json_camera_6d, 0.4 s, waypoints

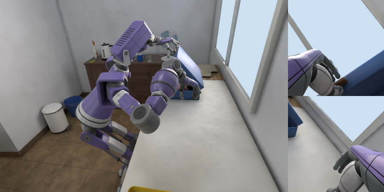R 242 4 908, 7 87 49, 97 -17 15, 47, tips 15 16 124, 21 78 125, 4 78 125, -12 77 122. L 247 -360 1302, 67 70 24, -71 52 49, 18, tips 15 -30 125, 21 -63 125, 4 -63 126, -13 -63 122. Base. Camera 690, -7 -87 -49
{"right": {"position": [0.242, 0.004, 0.908], "rotation": [-0.216, -0.468, 0.857, 0.974, -0.170, 0.152], "gripper": 0.047, "thumb": [0.015, 0.016, 0.124], "index": [0.021, 0.078, 0.125], "middle": [0.004, 0.078, 0.125], "ring": [-0.012, 0.077, 0.122]}, "left": {"position": [0.247, -0.360, 1.302], "rotation": [-0.217, 0.496, -0.840, -0.705, 0.515, 0.487], "gripper": 0.018, "thumb": [0.015, -0.030, 0.125], "index": [0.021, -0.063, 0.125], "middle": [0.004, -0.063, 0.126], "ring": [-0.013, -0.063, 0.122]}, "base": [0.000, 0.000, 0.000]}

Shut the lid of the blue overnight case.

{"right": {"position": [0.242, 0.004, 0.908], "rotation": [-0.215, -0.468, 0.857, 0.974, -0.170, 0.152], "gripper": 0.047, "thumb": [0.015, 0.016, 0.124], "index": [0.021, 0.078, 0.125], "middle": [0.004, 0.078, 0.125], "ring": [-0.012, 0.077, 0.122]}, "left": {"position": [0.229, -0.347, 1.314], "rotation": [-0.234, 0.493, -0.838, -0.662, 0.551, 0.509], "gripper": 0.017, "thumb": [0.015, -0.031, 0.124], "index": [0.021, -0.063, 0.125], "middle": [0.004, -0.063, 0.125], "ring": [-0.013, -0.064, 0.122]}, "base": [0.000, 0.000, 0.000]}
